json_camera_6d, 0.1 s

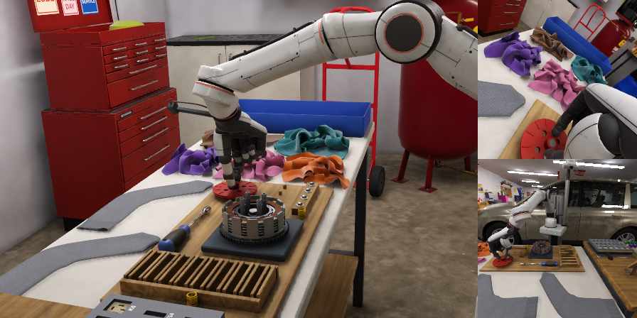R -10 47 1329, 5 95 32, 34 -31 89, 11, tips 21 43 177, 23 89 178, 8 62 105, -14 57 94, -31 56 84. Base. Camera 506, -4 -95 -30
{"arm": {"position": [-0.010, 0.047, 1.329], "rotation": [-0.940, -0.062, 0.335, 0.337, -0.313, 0.888], "gripper": 0.011, "thumb": [0.021, 0.043, 0.177], "index": [0.023, 0.089, 0.178], "middle": [0.008, 0.062, 0.105], "ring": [-0.014, 0.057, 0.094], "little": [-0.031, 0.056, 0.084]}, "base": [0.000, 0.000, 0.000]}

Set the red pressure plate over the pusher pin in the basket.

{"arm": {"position": [-0.010, 0.053, 1.332], "rotation": [-0.940, -0.064, 0.334, 0.337, -0.310, 0.889], "gripper": 0.011, "thumb": [0.021, 0.043, 0.176], "index": [0.023, 0.089, 0.178], "middle": [0.008, 0.062, 0.105], "ring": [-0.014, 0.057, 0.094], "little": [-0.030, 0.056, 0.084]}, "base": [0.000, 0.000, 0.000]}
